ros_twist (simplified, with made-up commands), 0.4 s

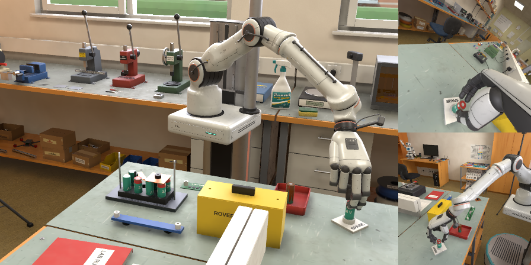R 419 715 82, 0 1 -100, 88 47 0, 32, tips 21 40 176, 34 93 179, 9 93 178, -14 57 94, -30 56 84. Base. Camera 1650 927 686, -81 -48 -33, -52 85 2

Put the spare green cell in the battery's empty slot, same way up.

twist: {linear: {x: 0.000, y: 0.000, z: -0.005}, angular: {x: 0.00, y: 0.00, z: 0.00}}
gripper: {position: 0.028}
thumb: {thumb_x: 0.000, thumb_y: 0.006, thumb_z: 0.002}
index: {index_x: 0.000, index_y: -0.010, index_z: -0.001}
middle: {middle_x: -0.002, middle_y: -0.009, middle_z: 0.001}
ring: {ring_x: 0.000, ring_y: 0.000, ring_z: 0.000}
little: {little_x: 0.000, little_y: 0.000, little_z: 0.000}
cmd_vel: {linear: {x: 0.000, y: 0.000}, angular: {z: 0.000}}
